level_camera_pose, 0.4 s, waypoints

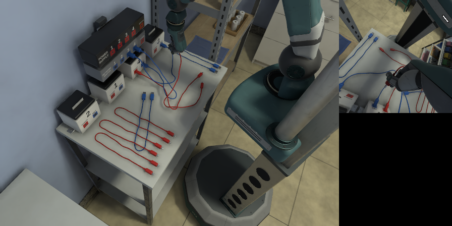R 31 660 775, -44 79 42, 57 61 -55, 0, tips 44 59 111, 20 47 120, 5 40 64. Base. Camera 841, 4 82 56, 100 -5 0
R508665444456579542557561445000t500500500i500500500m500500500 B500500500

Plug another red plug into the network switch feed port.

R492667448450579537563562453000t482508498i500494497
